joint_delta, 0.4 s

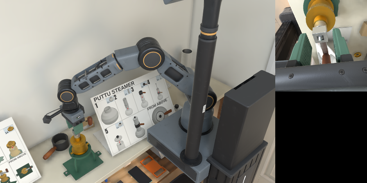R joints -61 38 79 0 63 148, 318 469 234, 0 0 -100, 100 5 0, 40. Torso joints 573. Base. Camera -506 782 1040, 63 -50 -60, -63 -77 -2

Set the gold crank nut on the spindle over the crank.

R562366625499515439505 B500500500
